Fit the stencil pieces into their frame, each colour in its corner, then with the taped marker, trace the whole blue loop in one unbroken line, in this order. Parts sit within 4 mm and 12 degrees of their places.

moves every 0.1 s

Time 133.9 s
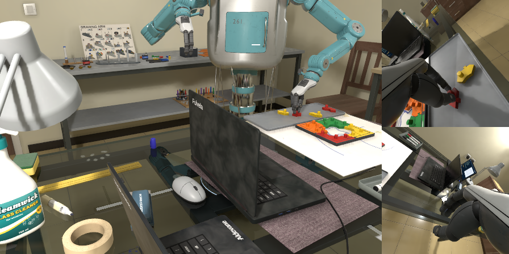C522 R497544573500600500509500400031t515524624i524570625m506570625e453532645 L615609572500600500578500563001t515465625i516442627m506456574e687534627

Lm500500497
hold
Li500503499m500500498
hold
L500496500
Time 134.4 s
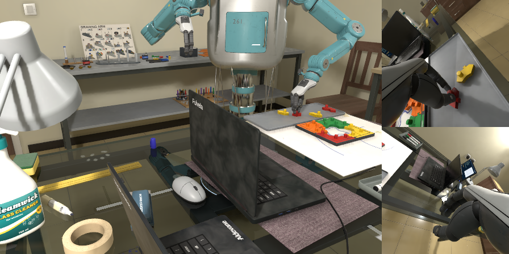C522 R497544573500600500509500400031t515524624i524570625m506570625e453532645 L615609572500600500578500563001t515466625i516442626m506456571e687534627

L500490500
L500484498
L501481495500498500500
L504483486500491500500
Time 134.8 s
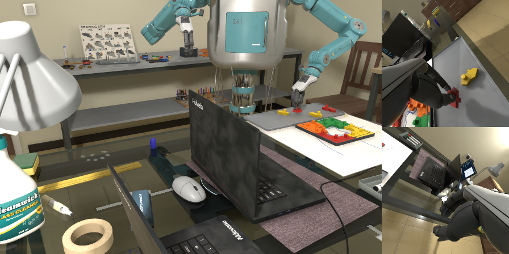C522 R497544573500600500509500400031t515524624i524570625m506570625e453532645 L615603571500600500577500564001t515466625i516442626m506456571e689531627

L507490474500481500500
L509496465500472500500
L510499461500465500500
L510500461500461500500
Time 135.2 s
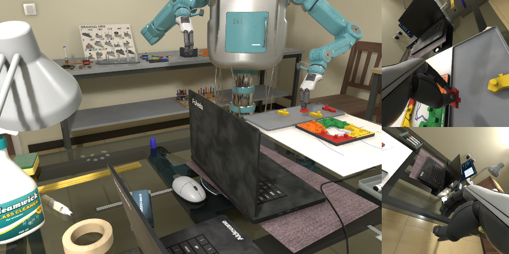C522 R497544573500600500509500400031t515524624i524570625m506570625e453532645 L619600558500600501549500587001t515466625i516442626m506456571e683538627

L510500463499459499500
L509500464499459499500e461528491
L509500464499459499500
L509500464499460499500
